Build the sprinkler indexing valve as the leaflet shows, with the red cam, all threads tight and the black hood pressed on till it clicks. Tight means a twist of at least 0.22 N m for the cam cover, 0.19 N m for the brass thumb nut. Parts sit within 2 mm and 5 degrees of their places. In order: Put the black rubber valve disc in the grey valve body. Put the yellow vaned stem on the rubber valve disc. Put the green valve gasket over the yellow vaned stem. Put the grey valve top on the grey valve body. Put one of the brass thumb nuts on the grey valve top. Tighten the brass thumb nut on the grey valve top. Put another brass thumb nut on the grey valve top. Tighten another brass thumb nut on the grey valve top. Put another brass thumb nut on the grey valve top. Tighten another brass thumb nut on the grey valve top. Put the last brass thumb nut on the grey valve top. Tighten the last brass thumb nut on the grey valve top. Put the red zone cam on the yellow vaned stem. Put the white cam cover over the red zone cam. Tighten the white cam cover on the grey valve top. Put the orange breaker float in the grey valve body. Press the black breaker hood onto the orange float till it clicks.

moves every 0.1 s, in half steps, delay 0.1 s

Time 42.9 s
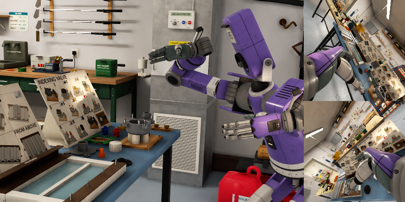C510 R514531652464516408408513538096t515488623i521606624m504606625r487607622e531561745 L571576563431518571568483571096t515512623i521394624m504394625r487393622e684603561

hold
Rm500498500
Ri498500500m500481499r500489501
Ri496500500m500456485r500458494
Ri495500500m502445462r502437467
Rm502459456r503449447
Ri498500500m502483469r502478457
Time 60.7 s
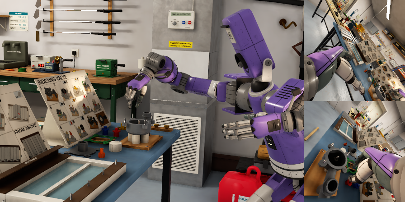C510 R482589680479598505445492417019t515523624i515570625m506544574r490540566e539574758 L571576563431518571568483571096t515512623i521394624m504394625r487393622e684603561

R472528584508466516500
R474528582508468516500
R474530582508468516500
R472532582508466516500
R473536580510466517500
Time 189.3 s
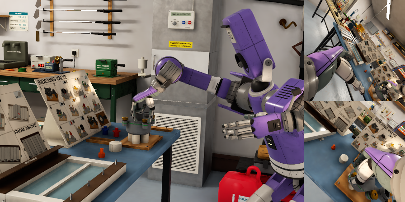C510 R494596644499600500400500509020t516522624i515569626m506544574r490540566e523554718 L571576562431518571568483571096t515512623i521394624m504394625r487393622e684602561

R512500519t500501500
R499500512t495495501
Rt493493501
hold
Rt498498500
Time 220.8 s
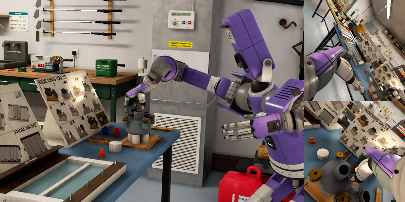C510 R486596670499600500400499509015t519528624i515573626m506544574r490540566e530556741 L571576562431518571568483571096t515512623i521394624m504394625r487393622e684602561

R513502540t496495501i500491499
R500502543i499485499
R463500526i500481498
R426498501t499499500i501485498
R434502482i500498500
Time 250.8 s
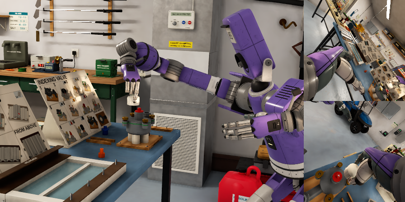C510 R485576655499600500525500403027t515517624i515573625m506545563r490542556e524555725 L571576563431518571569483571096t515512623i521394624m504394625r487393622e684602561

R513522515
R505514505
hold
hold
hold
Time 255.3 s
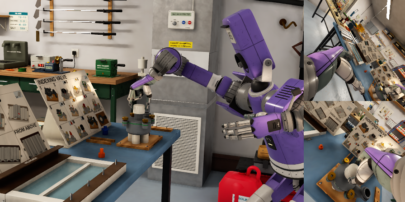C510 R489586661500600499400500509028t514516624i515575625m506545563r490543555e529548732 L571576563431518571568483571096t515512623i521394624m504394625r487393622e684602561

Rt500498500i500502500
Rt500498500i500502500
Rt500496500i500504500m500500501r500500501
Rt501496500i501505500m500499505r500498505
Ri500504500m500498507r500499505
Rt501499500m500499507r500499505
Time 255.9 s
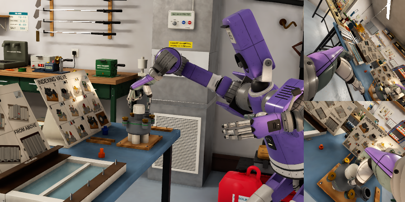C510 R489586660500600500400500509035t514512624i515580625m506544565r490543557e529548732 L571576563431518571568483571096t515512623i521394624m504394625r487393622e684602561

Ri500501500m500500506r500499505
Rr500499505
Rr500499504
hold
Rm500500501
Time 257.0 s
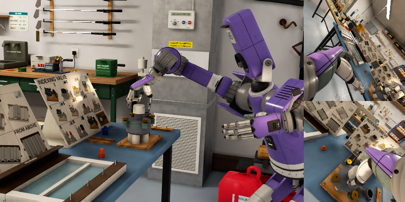C510 R490586656500600500400500509036t515511624i515582625m506543574r490541566e528547728 L571576562431518571568483571096t515512623i521394624m504394625r487393622e684602561

R527500535
R511500556i498491500
R504500569i496485501e521510559
R469500544i498479501e511508531
R424500507i500484500e494504490
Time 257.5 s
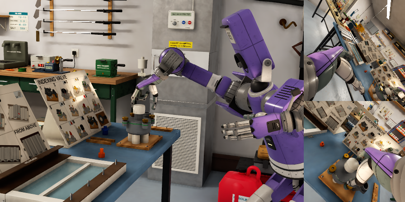C510 R495586665500600500400500509041t515511624i515590625m506543574r490541566e531549737 L570576563431518571569483571096t515512623i521394624m504394625r487393622e684602561

R424502475i500497500
R456502461i500504500
R484498447i500506500
R495498435t511512501
R528500453t513517501
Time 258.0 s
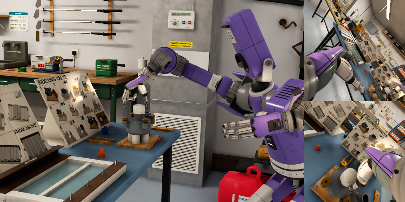C510 R484586661501600500400501508048t505499623i515580625m506543574r490541566e528549730 L571576563431518571569483571096t515512623i521394624m504394625r487393622e684602561

R574502491t507517500
R578500527t501504500e514492534
R544498541t498497500
R513502557t497495500
R505500565i498484501
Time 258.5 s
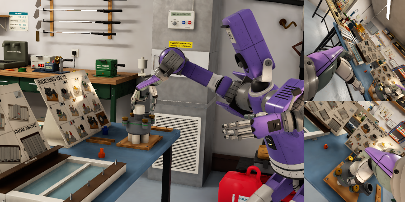C510 R495586658499600499400499508040t517515624i518596625m506543574r490541566e529547731 L571576562431518571568483571096t515512623i521394624m504394625r487393622e684602561

R471498544i498480501
R424498507i500484500
R422502475i500497500e484498463
R456504459i500504500e486488456
R486500447t505507501
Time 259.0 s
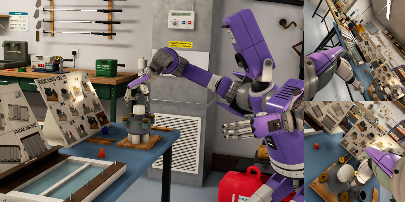C510 R485586665501600500400501509040t510505624i515576625m506543574r490541566e529550735 L571576563431518571568483571096t515512623i521394624m504394625r487393622e684602561

R495500435t512512501
R528502453t514516501i500502500
R574504491t508516500
R576498526t500503500
R544496541t497498500e516498543
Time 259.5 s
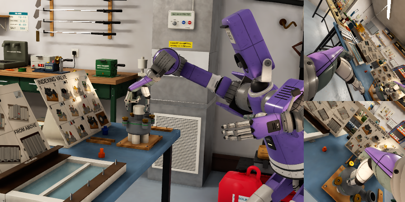C510 R490587654500600500400500509033t518514624i515582625m506543574r490541566e528548727 L570576562431518571568483571096t515512623i521394624m504394625r487393622e684602561

R515500557t496496500i498494500e518504552
R505500567i498485501e519512556
R471498544i498480501e509512531
R424500507i500483500e492508490
R422502475i499497500
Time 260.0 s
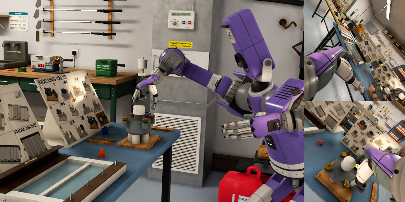C510 R493586667500600499400500509036t515512624i515582625m506543574r490541566e531550739 L571576563431518571569483571096t515512623i521394624m504394625r487393622e684602561

R456504461i500504500
R484500447t505506501
R495500435t512511502
R528500453t515516501
R574502491t509517500i500501500e508486508
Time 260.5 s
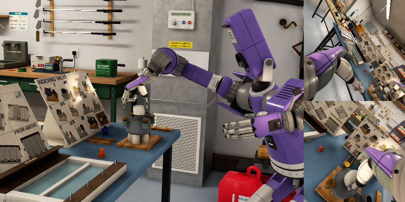C510 R484586656500600500400500508046t512501624i515581625m506543574r490541566e527549727 L571576563431518571568483571096t515512623i521394624m504394625r487393622e684602561

R576498525t501504500e515490532
R546498542t497498500e514502543
R515502557t496496500i498494500e516510551
R505500567t498497500i498485501
R470498546t499498500i498480501
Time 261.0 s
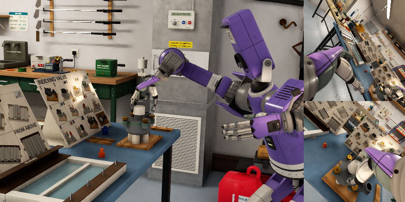C510 R495587661499600500400499508042t516513624i517597624m506543574r490541566e530548734 L570576562431518571568483571096t515512623i521394624m504394625r487393622e684602561

R424500507i500483500
R422504475i500496500
R454504458i500503500
R484500447i500506500e487486452
R495500435t511513501e487484443
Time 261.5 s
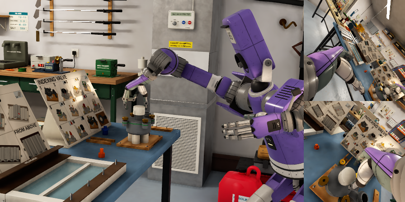C510 R484587663501600500400501509045t506501623i515578625m506543574r490541566e529550733 L571576563431518571568483571096t515512623i521394624m504394625r487393622e684602561

R527500455t513518501e496486472
R574502491t507517500e506490508
R578500527t501503500e514494536
R546498542t497497500
R516502555t496495500
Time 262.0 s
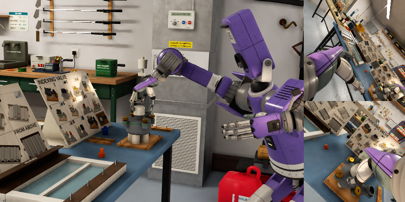C510 R494587656499600499400499509034t519516624i517588625m506543574r490541566e528547729 L571576563431518571568483571096t515512623i521394624m504394625r487393622e684602561

R505500565i497484501
R471498544i498480501
R424500508i500483500
R422504475i499496500
R456504459i500503500e484492455
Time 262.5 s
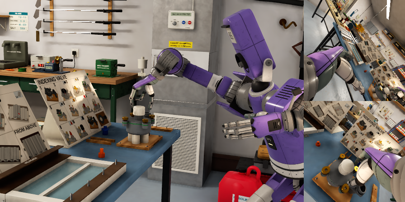C510 R488587666500600499400500509034t515511624i515578625m506543574r490541566e530551737 L571576563431518571568483571096t515512623i521394624m504394625r487393622e684602561

R484498445t505506501i500506501e486484447
R495498435t512512501i500504500e487484443
R528502453t514516501i500502500
R574504491t507516500
R578498527t500503500
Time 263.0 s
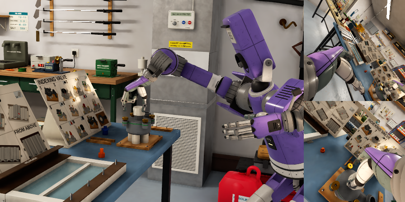C510 R485588654500600500400500509037t516511624i515582625m506543574r490541566e527548726 L570576562431518571568483571096t515512623i521394624m504394625r487393622e684602561

R543498543t497498500
R514500555t497496500
R505498567i498485500e521508557
R471498544i498480500e511508531
R426500507i499484500e494504490
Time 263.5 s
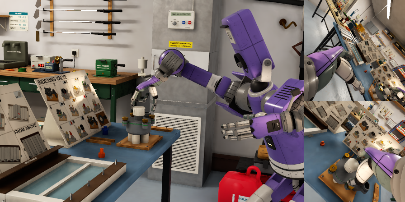C510 R495588665500600500400500509040t516512624i515591625m506543574r490541566e531550737 L570576563431518571569483571096t515512623i521394624m504394625r487393622e684602561

R422504475i500498500
R456504461i500504500
R484500447i500505501
R493500435t511511501
R513500456t517515502
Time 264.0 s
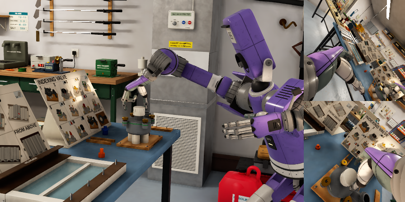C510 R484588661501600500400501508046t502501622i515581625m506543574r490541566e528550731 L571575563431518571569483571096t515512623i521394624m504394625r487393622e684602561

R536500496t518519502
R541500528t505508500
R518498535t498499500
R501500521t496495500
R496502507
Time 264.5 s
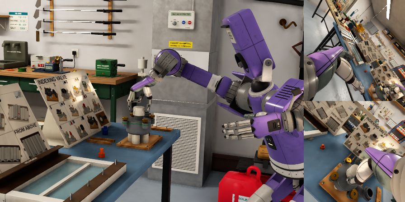C510 R490588659500600500400500509032t518516624i515582626m506543574r490541566e528550731 L571576563431518571569483571096t515512623i521394624m504394625r487393622e684602561

Rt498498500e504492501
hold
R502498500
R500500500500496500500
R500500500500464500500
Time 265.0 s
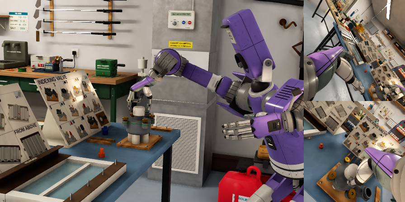C510 R489588661500600500400500509036t515512625i515582626m506543574r490541566e529549732 L571576563431518571568483571096t515512623i521394624m504394625r487393622e684602561

R500502500500424498500
R500500502500400500500
R500500502498392500500e517538556
R500500500498390500500
R500500500498390500500
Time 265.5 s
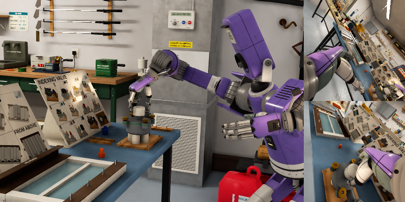C510 R490588661501600501415501447036t515512625i515582626m506543574r490541566e532556744 L571576563431518571569483571096t515512623i521394624m504394625r487393622e684602561

R498500500498392500500
R498500500498394500500e481518475
R498500500498426500500
R500500500498468501500
hold
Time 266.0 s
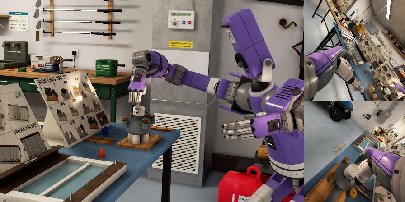C510 R489588660500600500488500401036t515512625i515582626m506543574r490541566e529562742 L571576563431518571568483571096t515512623i521394624m504394625r487393622e684602561

hold
R498500500
R498500500502502499500
hold
hold
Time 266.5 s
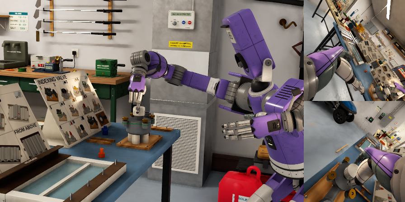C510 R489588660500600500491500400036t515512625i515582626m506543574r490541566e529562742 L571576563431518571568483571096t515512623i521394624m504394625r487393622e684602561

Rt500503500i500498500
Rt500509500i500493500
Rt500512500i500488500
Rt500504499i501496499
Rt501513497i502488497m500500498r500500498
Rt502525494i503477494m500500497r500500497
Rt503531491i504471491m500500497
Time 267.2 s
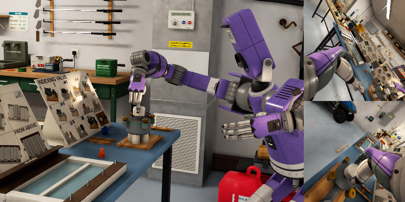C510 R489588661500600501490501400027t515517624i515576625m506543574r490541566e529562742 L571576563431518571568483571096t515512623i521394624m504394625r487393622e684602561

Rm500500497r500500497
Rt503532491i504470491m500500497r500500497
Rm500500497
Rm500500497r500501497
R500498498500500500500m500500497
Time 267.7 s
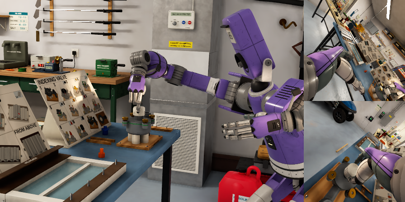C510 R489588661500600501490501401025t516519624i517575625m506543569r490541561e529562742 L571576563431518571568483571096t515512623i521394624m504394625r487393622e684602561

R500498498500510500500
R502498500500520500500m500500497r500501497
R502498500500526500500
R500500500500528500500
R500500500500528500500t507532491m500501499r500501499
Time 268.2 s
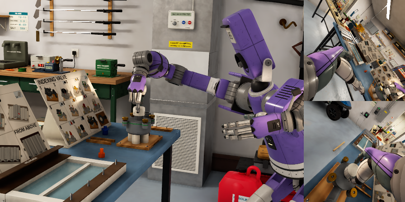C510 R489588661500600501478501402025t512519624i518574625m506543564r490542557e530562743 L571576563431518571568483571096t515512623i521394624m504394625r487393622e684602561

R500498500500526500500e508492510
R498498500500518500500t511532491m500501499
hold
Rt514532490m500501499
hold
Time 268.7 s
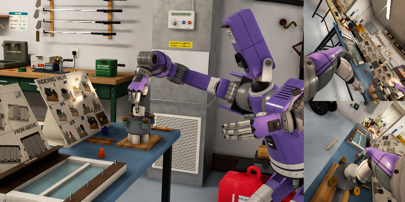C510 R489588661501600500462501408025t509519624i520574625m506545563r490543556e531561745 L571576563431518571568483571096t515512623i521394624m504394625r487393622e684602561

Rt511525494i499476493
Rt503509499i499492499
Rt499500500i500501500m500499501
Rt499499500
R500500500t500499500i500502500
Rt500498500i500502500
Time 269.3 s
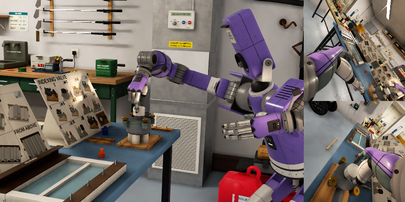C510 R489588661501600500462501408028t509517624i520576626m506544563r490543556e531561745 L571576563431518571568483571096t515512623i521394624m504394625r487393622e684602561

R500500500500500500500t501494499i500506500m500500501r500499502
R500500500t504492500i498507500m500499506r500499505
Rt505495500i497505500m500499507r500499505
Rt504499501i497501500m500499507r500499505
Rm500500505r500499505
